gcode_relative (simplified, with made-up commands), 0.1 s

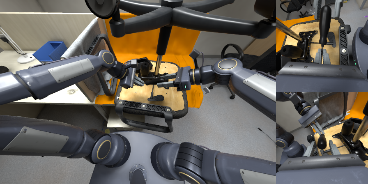R 350 -55 245, 16 84 -52, 95 -27 -14, 48. L 369 43 192, 24 -64 -73, -95 -1 -31, 5. Base. Head 9 54. Camera 43 10 571, 57 9 -81, 15 -99 0

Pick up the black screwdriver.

T1 G91 G1 X2.5 Y12.2 Z-7.0
T2 G91 G1 X0.0 Y0.0 Z0.0 A0.0 B0.0 C0.0 S0.3
